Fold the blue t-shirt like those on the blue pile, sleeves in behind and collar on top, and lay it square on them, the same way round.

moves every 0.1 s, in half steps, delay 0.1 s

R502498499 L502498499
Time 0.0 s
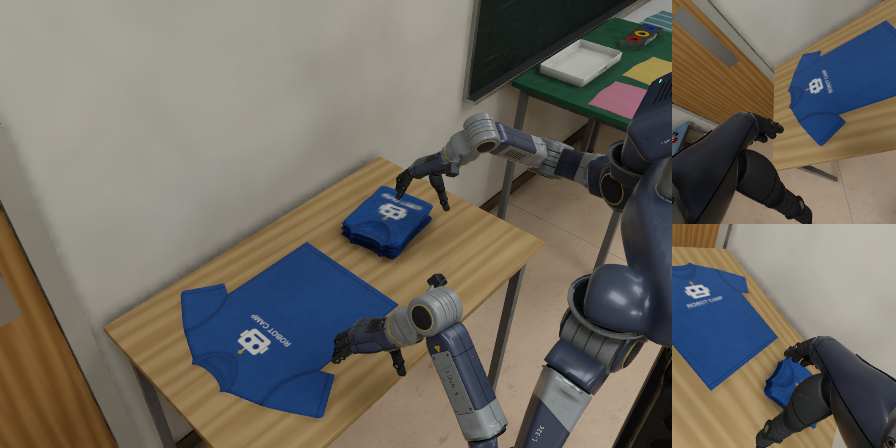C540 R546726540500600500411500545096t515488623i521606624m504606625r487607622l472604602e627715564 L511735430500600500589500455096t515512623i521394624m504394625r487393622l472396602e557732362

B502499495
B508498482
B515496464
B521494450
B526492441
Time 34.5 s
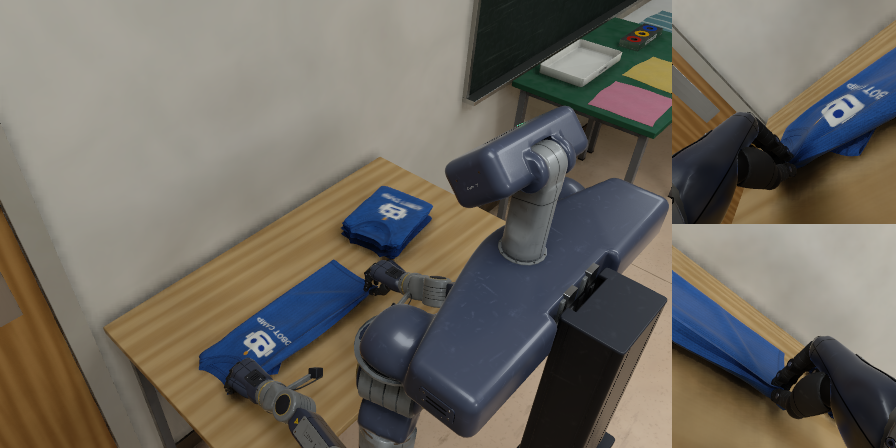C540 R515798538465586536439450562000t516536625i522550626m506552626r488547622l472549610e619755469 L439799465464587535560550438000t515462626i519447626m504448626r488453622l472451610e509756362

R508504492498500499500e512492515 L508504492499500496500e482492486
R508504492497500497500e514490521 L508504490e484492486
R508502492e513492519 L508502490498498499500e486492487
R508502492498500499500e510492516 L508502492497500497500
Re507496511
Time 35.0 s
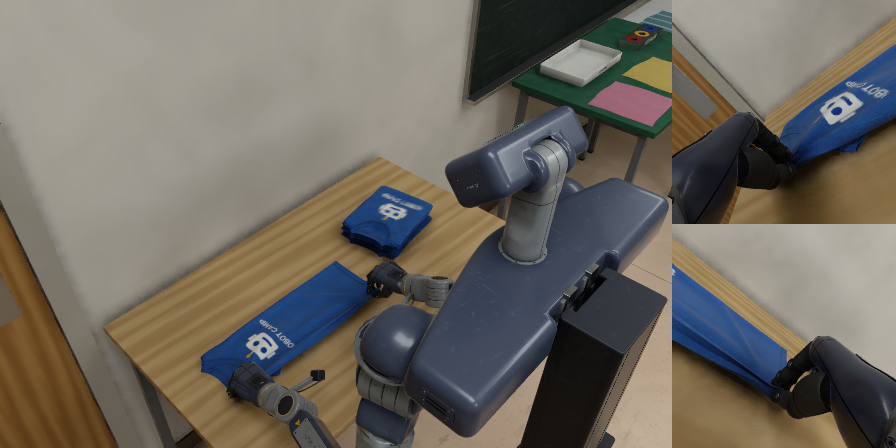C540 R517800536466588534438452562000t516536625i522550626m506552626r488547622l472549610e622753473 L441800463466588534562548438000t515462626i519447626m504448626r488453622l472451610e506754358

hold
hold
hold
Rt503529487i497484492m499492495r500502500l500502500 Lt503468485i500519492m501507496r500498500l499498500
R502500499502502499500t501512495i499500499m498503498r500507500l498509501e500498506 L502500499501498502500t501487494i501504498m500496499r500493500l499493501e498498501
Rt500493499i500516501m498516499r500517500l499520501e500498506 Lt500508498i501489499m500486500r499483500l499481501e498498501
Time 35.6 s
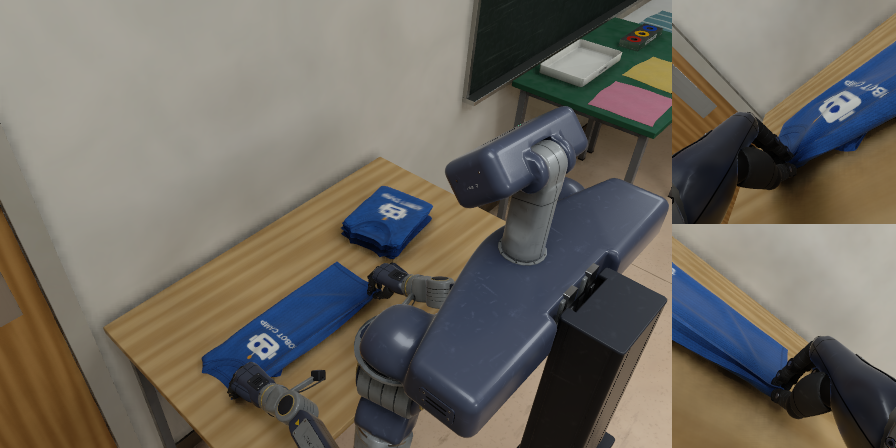C540 R518800535467588533438453563000t516536625i522551626m506552626r488548622l472549610e623752474 L441800462467588534562547437000t515462626i520446627m504448626r488453622l472451610e504753357

R501498498t499485500i499514499m499520501r500519500l500522500 Lt499517499i501484499m500482500r500481500l500480500
Rt499481501i498518499m500517500r500513500l501514499 L501498498t499520500i500483499m500486500
R501498498t500489501i499510499m500507500r500509500l502506499e505496511 Lt500512500r501491500l502494499
R503498497i500505500r500505500l501503499e507492517 L503498495t500503500i500497500m500498500r500494500l501495499e488494493
R505496495t500501500m500499500e508492514 L505496495e483492490
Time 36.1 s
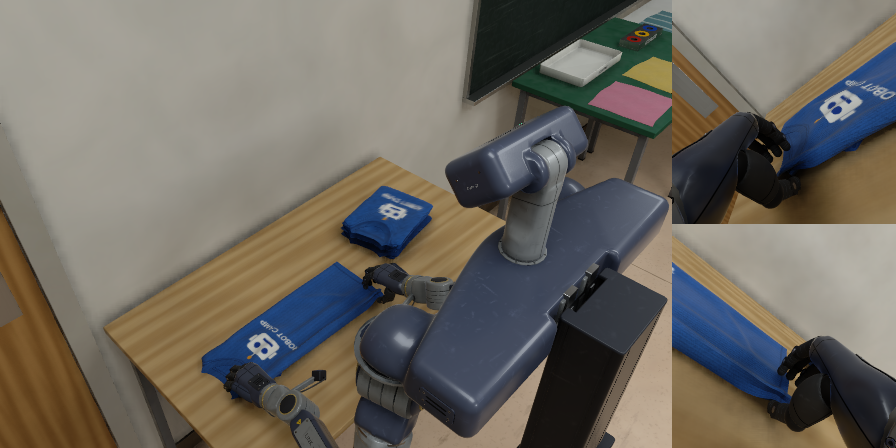C540 R518800535467588534438453563037t515521624i521572625m504573625r487570622l472573610e624752476 L441800462466588533562547438037t515479624i521427625m504428625r488430622l472429610e504753357

R505496495t500501500e509492512 L505496497e485492492
R505494495e508492514 L507494494e485492490
R506492492498500499500e512488522 L509490494499500498500e480488487
R508488492497500497500e514484527 L508488492497500497500e471484485
R510482491495500495500e515480531 L508484490495500497500e460478484
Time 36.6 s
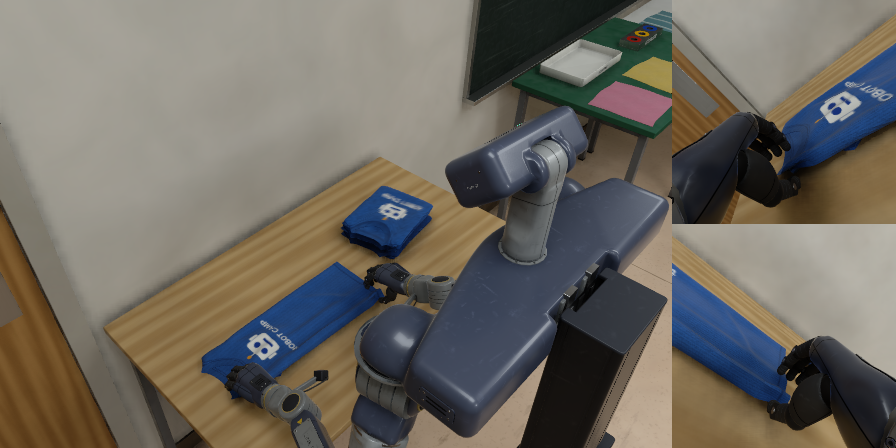C540 R519798534468589533438454563036t515522624i521572625m504572625r487572622l472574609e626749480 L443798461467589533563546438036t515478624i521428626m504428625r487427622l472425609e499750354

R509478489494500493500e514478536 L510478491495500495500e452474484
R508472492492500492500 L508470492491500490500e443468488
R507466494489500489500 L506464492488500487500
R505458495486500485500 L505460495486500485500
R505454495483500484500 L503456497484500486500e440468508
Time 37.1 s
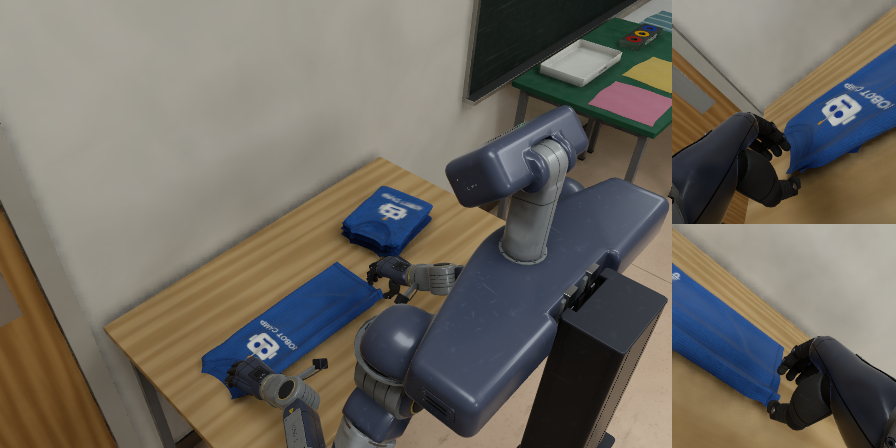C540 R522791532476594525434465567036t515522624i521572625m504572625r487572622l472574609e629742492 L445791458475593525566536434036t515478624i521428626m504428625r487427622l472425609e485743350

R501452498483500484500 L504452499483500484500e440466514
R499454498483500484500 L504452499483500482500e439462521
R499470498489498489500 L502468499489502489500e461474515
hold
hold
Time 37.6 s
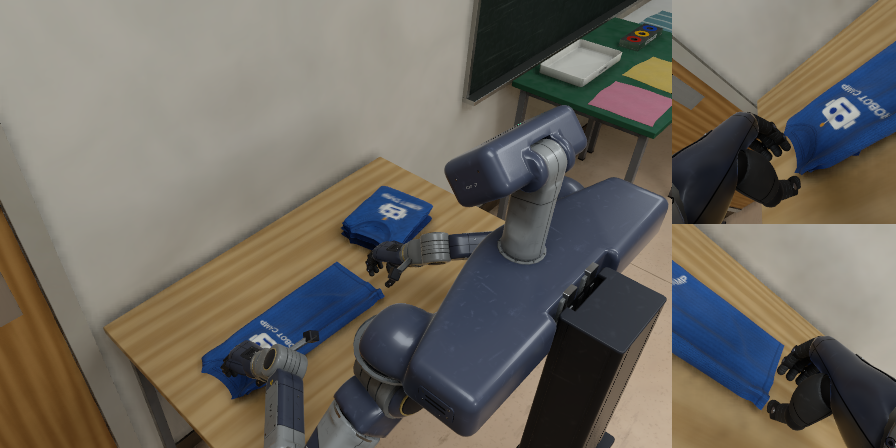C540 R522781531488599513431483570036t515522624i521572625m504572625r488572622l472574609e626732508 L445781458487598513569518430036t515478624i521428626m504428625r487427622l472425609e471734353

hold
R501498498 B503499500
B512495500
B525491500
B536487500
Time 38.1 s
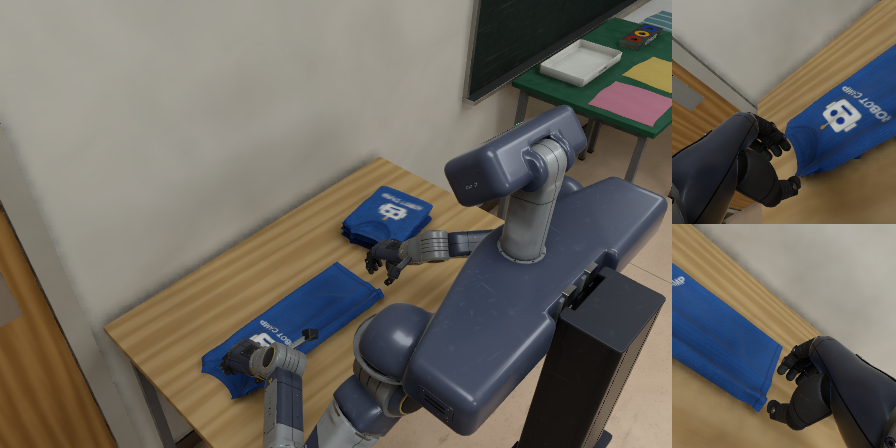C540 R522780532488598513431482570036t515522624i521572625m504572625r488572622l472574609e625732510 L445781459487598513569519430036t515478624i521428626m504428625r487427622l472425609e470734355

B544484500
B549482500
B549483500
B545484500
B537487500
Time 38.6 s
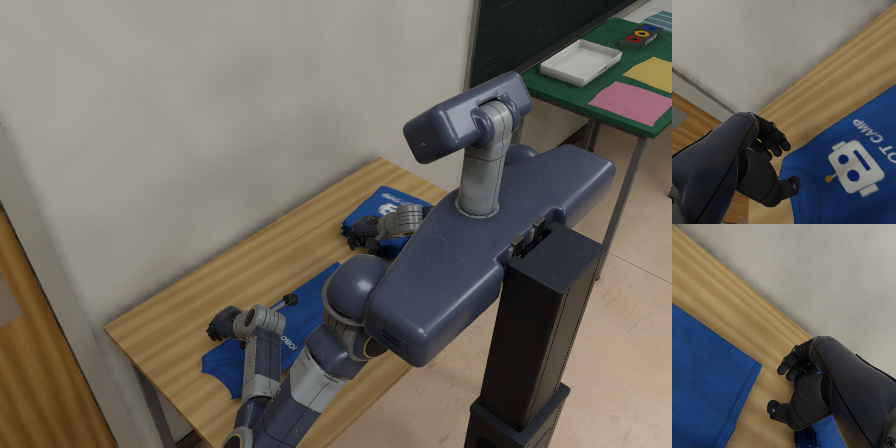C540 R509782559488599512431483570036t515522624i521572625m504572625r487572622l472574609e614732533 L433782486487598513569518430036t515478624i521428626m504428625r487427622l472425609e459734378

B527490500
B515495500
hold
hold
hold
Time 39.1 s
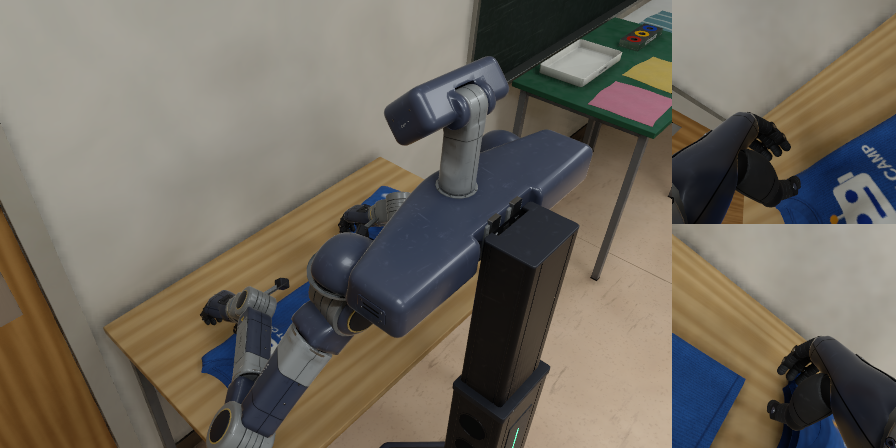C540 R505781568488598513431483570036t515522624i521572625m504572625r487572622l472574609e609732545 L429781495487598513569518430036t515478624i521428626m504428625r487427622l472425609e453734390

hold
hold
hold
hold
hold
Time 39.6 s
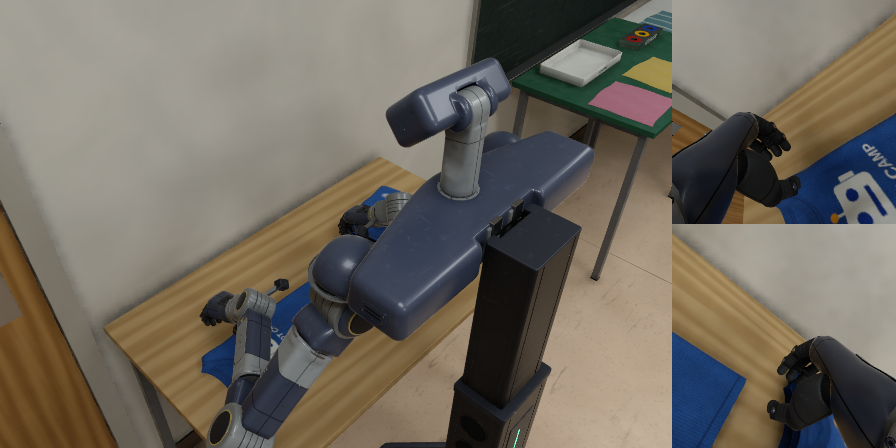C540 R505781568488598513431483570036t515522624i521572625m504572625r487572622l472574609e609732545 L428781495487598513569518430036t515478624i521428626m504428625r487427622l472425609e453734390

hold
hold
Le511512501
Le534532503
Le549544505
